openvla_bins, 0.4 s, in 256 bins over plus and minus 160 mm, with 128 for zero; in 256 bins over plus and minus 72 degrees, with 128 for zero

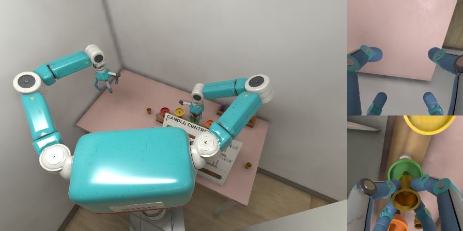R 126 2 1192, 0 55 84, 83 -46 31, 22, tips 0 -17 122, 18 0 122, 0 18 123, -17 0 122. L -355 -163 1108, 0 53 85, 47 75 -47, 78, tips 0 45 123, 45 0 123, 0 -45 123, -45 0 123. Base. Camera 1177, 0 -54 -84

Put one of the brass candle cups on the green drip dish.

128 135 139 128 128 128 14 128 128 128 128 128 128 128 128 128 128 128 128 128 128 128 128 128 128 158 128 128 128 128 128 128 128 128 128 128 128 128 128 128 128
